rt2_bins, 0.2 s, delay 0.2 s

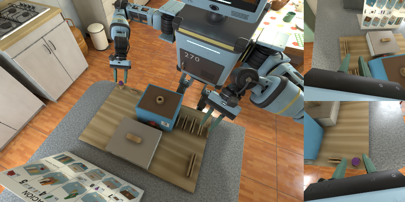R 425 -334 77, 56 29 -78, 45 -89 -1, 47. L 473 193 212, 66 -9 -74, -13 -99 0, 26. Base. Camera 780 165 743, -43 -33 -84, -58 81 -2

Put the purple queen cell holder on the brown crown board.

0 128 128 128 128 128 128 145 128 128 128 128 128 128 195 128 128 128
